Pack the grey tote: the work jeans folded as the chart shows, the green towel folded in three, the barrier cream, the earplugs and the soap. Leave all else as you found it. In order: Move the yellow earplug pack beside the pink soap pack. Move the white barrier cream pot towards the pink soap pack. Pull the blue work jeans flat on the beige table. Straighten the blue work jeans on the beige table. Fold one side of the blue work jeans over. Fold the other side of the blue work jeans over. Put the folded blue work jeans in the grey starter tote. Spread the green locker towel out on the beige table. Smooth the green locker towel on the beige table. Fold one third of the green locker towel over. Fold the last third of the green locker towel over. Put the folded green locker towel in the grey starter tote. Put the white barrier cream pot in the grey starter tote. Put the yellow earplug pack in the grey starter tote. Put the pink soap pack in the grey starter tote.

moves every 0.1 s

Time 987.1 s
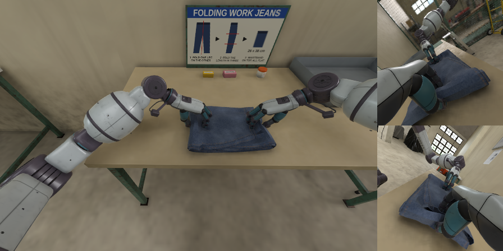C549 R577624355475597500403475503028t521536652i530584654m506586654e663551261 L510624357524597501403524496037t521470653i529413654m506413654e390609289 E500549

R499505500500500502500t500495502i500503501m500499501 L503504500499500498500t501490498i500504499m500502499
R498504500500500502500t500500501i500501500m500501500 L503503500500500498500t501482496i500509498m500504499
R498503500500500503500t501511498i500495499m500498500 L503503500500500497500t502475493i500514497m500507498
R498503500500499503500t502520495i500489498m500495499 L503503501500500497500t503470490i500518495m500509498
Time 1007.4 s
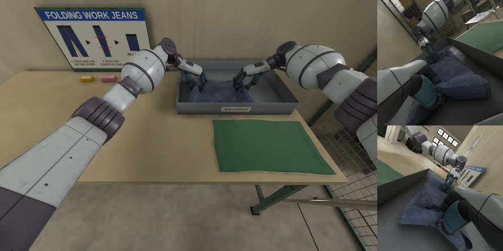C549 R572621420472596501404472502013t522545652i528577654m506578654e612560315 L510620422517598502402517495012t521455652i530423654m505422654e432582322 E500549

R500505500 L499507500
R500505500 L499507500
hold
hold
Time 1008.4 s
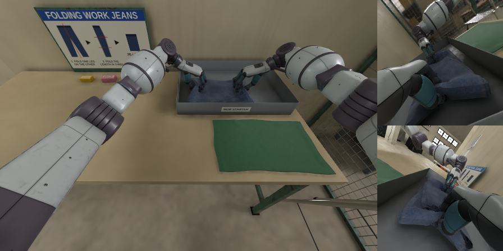C549 R572622420472596501404472502013t522545652i528577654m506578654e612560315 L510620422517598502402517495012t521455652i530423654m505422654e432581322 E500549

R501501501500500499500
R502501501500500498500t503526490i501480494 L500502500500500502500t504473489i499519493
R503501500500500498500t502521493i501484495m500493498 L499502500t503479492i500515495m501508497
R503501500500500497500t502519494i500486496 L499503500499500503500t502482494i500513496m501507498
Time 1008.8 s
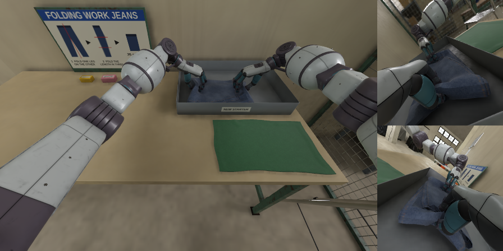C549 R573622420474597501403474502014t522543652i530577654m506578654e612560315 L510620422516599501401516495013t521455652i530423654m506421654e432581322 E500549

R504501500t501514496i500490497m500495499 Lt502488496i500510497m501505498
R504501501500500498500t500503499i500496499m500497500 L499502500500501503500t501498499i500504499m500503499
R505501501500501498500t499493500i500503500m500503500 L498502500t500508500i500496500m500498500
R504500501500501497500t499495500i500499499m500498499 L498502500500500503500t500505500i500499500m500501500
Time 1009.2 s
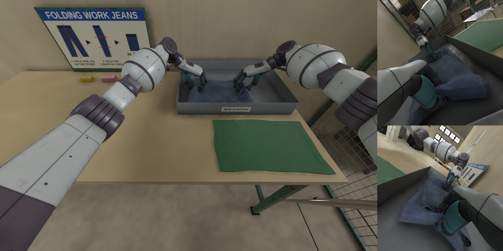C549 R574622420477597501403477503023t521538653i530581655m505581655e613559315 L509620422513599501401513496023t521463653i530420654m506419655e432580323 E500549

R505500500t500494500i500502500m500501499 L498502500t500506500i500497500m500498500
R504501500500500497500i500499500m501499499 L499501500499500502500
R504501500t500494500i500503500m501503499 L499502500499500502500t501506500i500495500m500496499
R503501501500500498500t500497500i500500499m501500499 L499502500500500502500t501503500i499498500m500499499
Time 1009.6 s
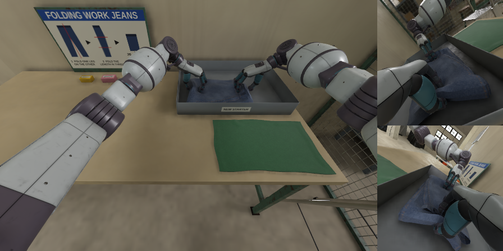C549 R576622420480598501402480503032t521531653i530584655m506584655e614558314 L508621422511599500401511495033t521469653i530416654m506416654e433579323 E500549

R503501500500500498500t500495500i500504499m500503499 L499501500500500503500t501505499i499494500m500496499
R503500500500500497500t500498500i500502499m500501499 L499501501t500503500
R504500500t500495499i500505499m500505499 L499501501500500502500t500506500i500493501m500494500
R503500501499500498500t500498500m500503500 L499501500500500502500t500503500i500494500m500495500
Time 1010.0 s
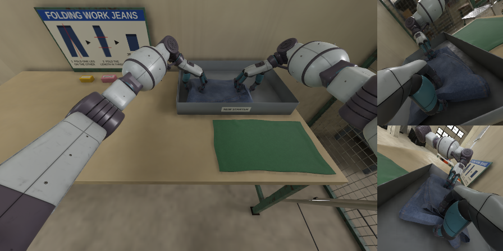C549 R577622420483598501402483503041t521527653i530589654m506589654e614558314 L508621422508600501400508495044t522475653i529411655m506411654e433578323 E500549

R503500501499500498500t500497500i500506500m500506500 L499501500500500502500t500504500i500491500m500492500
R502500501500500498500i500505500m500505500 L500501500499500502500t499500500i500494500m500495500
R503500500500500498500t500495500i500508500m499508500 L500501500499500502500t500503500i501492500m500493500
R503500500500500498500t500492500i500510500m499511500 L500500500500501502500t500506500i501490500m500490500
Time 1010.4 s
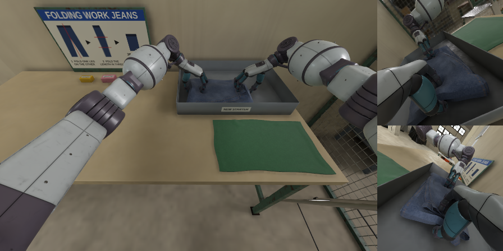C549 R578622420485599500401485503053t521523653i530596654m506596654e614557315 L507621422506600500400506495053t521477653i530403654m506404654e433577324 E500549

Rt500489500i500513500m499514500 Lt500509500i501487499m500487500
Rt500489500i500513500m500515500 Lt500509500i500488499m500487500
Ri500504500m500509500 Li500491499m500490500
Ri500499501m501500501 Li500495500m500494501
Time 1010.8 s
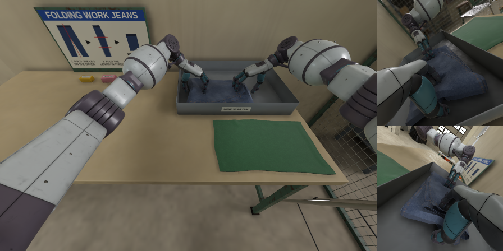C549 R579622420486599501401486503078t521511653i530608654m505611654e614557314 L507621422505600500400505496076t521487653i530390653m506391653e433577324 E500549

Ri500496501m500495501 Li500499501
Li500502501m500499501
Rm500497500 Li500504501m500501501
Li500504500m500502501
Li500504500m500502501
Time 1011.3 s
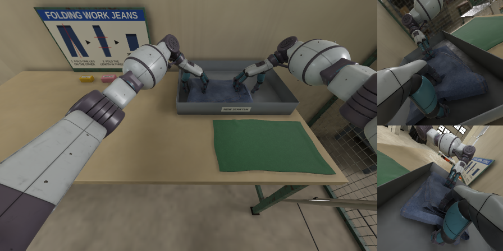C549 R579622420486599501401486503075t521511653i530605655m506606655e614557314 L507621422505600500400505496074t521487653i530393654m506393655e433577324 E500549

R501500500m500498500 L500500501i500504500m500502500
R503496500500500499500 L500496501500500501500i500504500m499502500
R505492500500500498500 L499491501500499502500i500504500
R507486500500500497500 L499484500500499503500m500501500
